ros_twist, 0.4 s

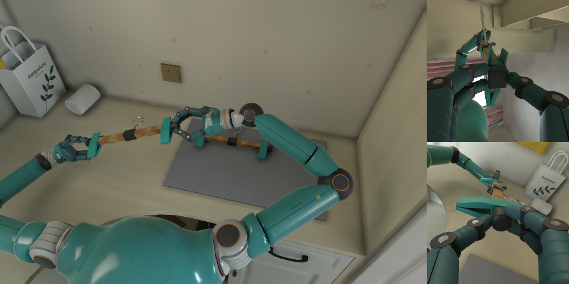R 435 -53 319, 5 95 -30, 93 7 37, 13, tips 0 -14 145, 12 16 146, -12 18 146. L 439 272 213, 1 -88 48, 2 48 88, 20, tips 0 19 145, 12 -19 146, -12 -19 146. Base. Camera -222 -209 987, 67 5 -74, 6 -100 -1

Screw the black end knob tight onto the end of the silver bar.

right_twist: {linear: {x: 0.002, y: 0.003, z: 0.009}, angular: {x: 0.00, y: 2.01, z: -0.69}}
right_gripper: {position: 0.000}
right_thumb: {thumb_x: 0.000, thumb_y: 0.000, thumb_z: 0.000}
right_index: {index_x: 0.000, index_y: 0.000, index_z: 0.000}
right_middle: {middle_x: 0.000, middle_y: 0.000, middle_z: 0.000}
left_twist: {linear: {x: 0.000, y: 0.000, z: 0.000}, angular: {x: 0.00, y: 0.00, z: 0.00}}
left_gripper: {position: 0.005}
left_thumb: {thumb_x: 0.000, thumb_y: 0.000, thumb_z: 0.000}
left_index: {index_x: 0.000, index_y: 0.000, index_z: 0.000}
left_middle: {middle_x: 0.000, middle_y: 0.000, middle_z: 0.000}
cmd_vel: {linear: {x: 0.000, y: 0.000}, angular: {z: 0.000}}
